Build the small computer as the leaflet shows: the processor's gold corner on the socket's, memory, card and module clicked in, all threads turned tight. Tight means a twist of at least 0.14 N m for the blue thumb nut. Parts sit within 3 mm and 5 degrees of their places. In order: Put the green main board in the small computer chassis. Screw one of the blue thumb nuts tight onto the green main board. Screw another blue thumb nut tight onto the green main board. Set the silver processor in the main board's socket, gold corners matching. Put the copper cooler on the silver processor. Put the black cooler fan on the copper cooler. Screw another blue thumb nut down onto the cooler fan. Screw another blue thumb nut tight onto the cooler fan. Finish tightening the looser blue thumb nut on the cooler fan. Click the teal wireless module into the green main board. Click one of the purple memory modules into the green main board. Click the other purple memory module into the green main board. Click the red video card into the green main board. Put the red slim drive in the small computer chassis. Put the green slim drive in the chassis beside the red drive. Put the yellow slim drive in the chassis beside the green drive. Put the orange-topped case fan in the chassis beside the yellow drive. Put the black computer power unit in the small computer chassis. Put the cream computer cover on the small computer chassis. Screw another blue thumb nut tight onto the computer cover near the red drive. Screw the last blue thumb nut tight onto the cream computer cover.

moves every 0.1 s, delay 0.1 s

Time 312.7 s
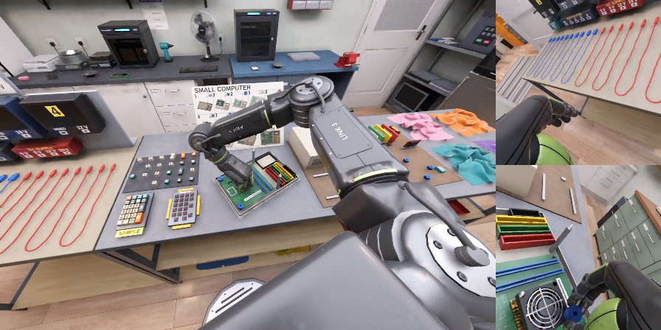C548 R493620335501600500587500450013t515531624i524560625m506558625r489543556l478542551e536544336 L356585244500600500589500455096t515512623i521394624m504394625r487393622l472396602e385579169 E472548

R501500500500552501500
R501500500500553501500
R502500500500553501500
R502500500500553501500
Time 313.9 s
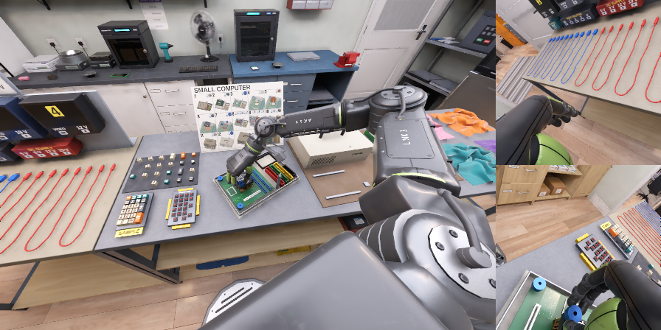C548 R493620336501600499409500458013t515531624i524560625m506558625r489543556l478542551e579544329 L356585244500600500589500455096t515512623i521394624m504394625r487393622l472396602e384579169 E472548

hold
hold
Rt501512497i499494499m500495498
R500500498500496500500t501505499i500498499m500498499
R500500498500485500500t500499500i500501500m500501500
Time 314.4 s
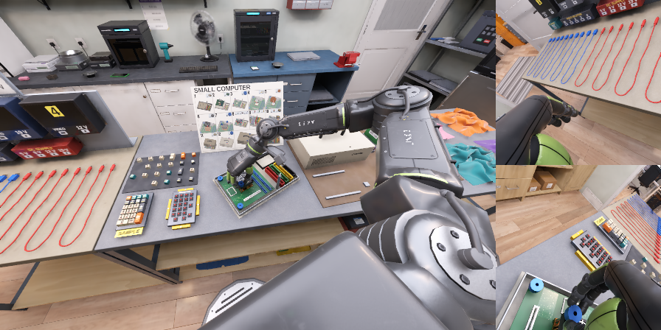C548 R492620335500600499409500459013t515531624i524560625m506558625r489543556l478542551e579544329 L356585244500600500589500455096t515512623i521394624m504394625r487393622l472396602e384579169 E472548

R501501498500473500500t500498500i500504500m500503500
R501501498500460500500t500496500i500505500m500505500
R501500498500451500500t499495500i500506500m500510500r500499502l500500502e460503514
R501499499500448500500m500509500r500498506l501498505
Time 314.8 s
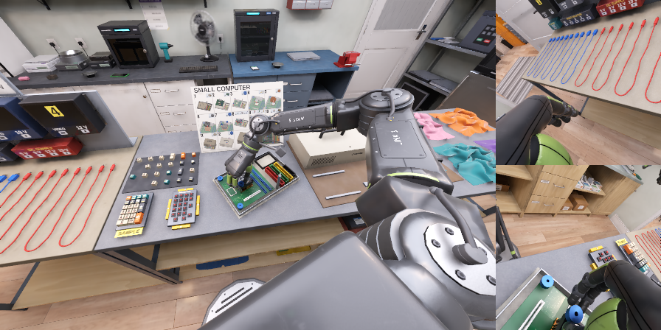C548 R493621335501600500438500421021t516527624i524564625m506562625r489543556l478542551e567547334 L356585244500600500589500455096t515512623i521394624m504394625r487393622l472396602e384579169 E472548

R501498499500447500500t500499500m500505500r500499504l501496505
R502498499500447500500t500501500m501500500r501497504l501498505
R502499500501446500500m500499500r501498504l500500503
R502499500501447500500m500499500l500501503
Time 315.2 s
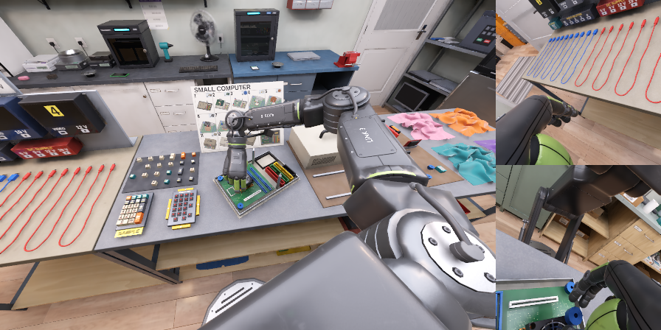C548 R493620335500600499515499401027t515525624i524568625m506569625r490540562l478539557e549547337 L356585244500600500589500455096t515512623i521394624m504394625r487393622l472396602e385579169 E472548

R502499500501448499500r500500502l500500502
R502499501501448499500r500500502e469492499
R502498501501447500500
R501498501501447500500r500501501l501500500
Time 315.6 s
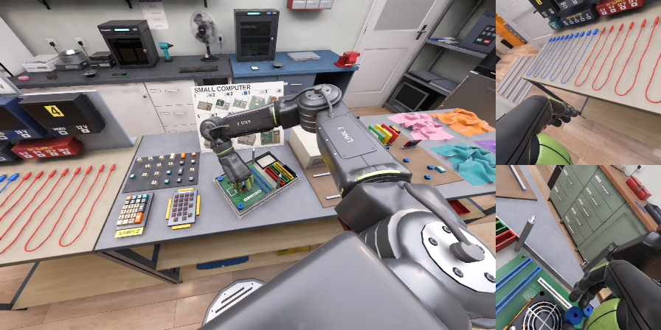C548 R494621335500600499582499443027t515526624i524568625m506568625r491539565l478539559e537546336 L356586244500600500589500455096t515512623i521394624m504394625r487393622l472396602e385579169 E472548

R502500500500447500500
R501499501500447500500
R501499501501447500500e499485498
R501499500501447500500
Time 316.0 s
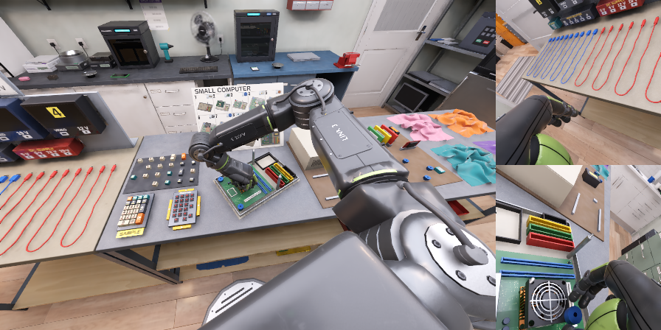C548 R494621336500600499598500520027t515526624i524568625m506568625r491540566l479539559e535541336 L356586244500600500589500455096t515512623i521394624m504394625r487393622l472396602e385580169 E472548

R501499500500447500500
R501498501500448500500
R501500501500448500500
R501499500500447500500
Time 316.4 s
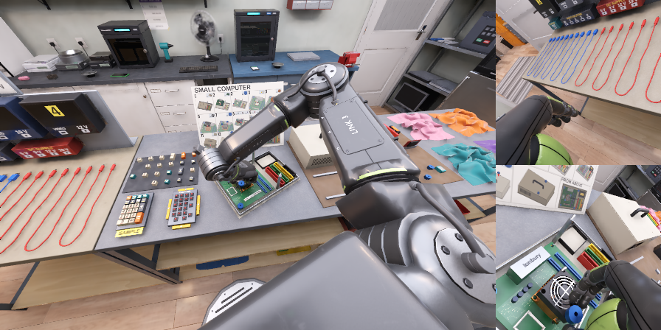C548 R493620336500600499553500585027t515526624i524568625m506568625r491540566l479539559e544534336 L356585244501600500589500455096t515512623i521394624m504394625r487393622l472396602e385579169 E472548

R500499499500447500500e548502498
R500499499499448501500e559515494
R501500500500448501500e565516489
R501499500500447501500
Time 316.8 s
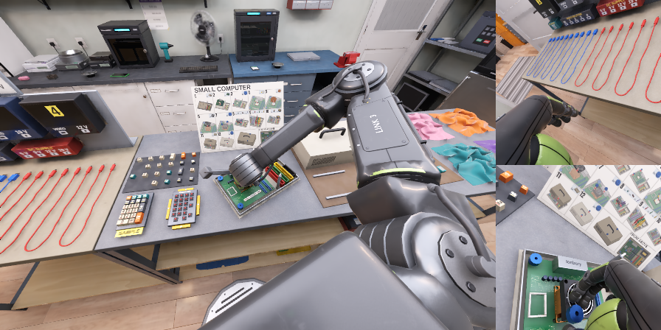C548 R493620336501600498475502597027t515526624i524568625m506568625r491540566l479539559e567537333 L356585244501600500589499455096t515512623i521394624m504394625r487393622l472396602e385579169 E472548

R501499500500448501500
R500498500500456501500e535505485
R500499500500464501500e522506490
R500499501500478501500
